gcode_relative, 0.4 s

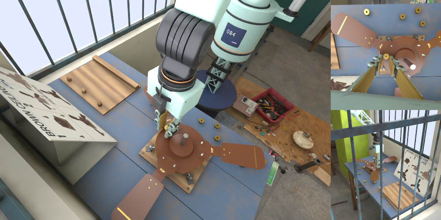R 946 74 96, -1 1 -100, 16 99 1, 26. Camera 1219 200 610, -53 -27 -81, -59 80 12

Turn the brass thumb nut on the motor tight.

G91 G1 X-26.9 Y-1.3 Z-0.2 A0.0 B0.0 C0.0 S25.7
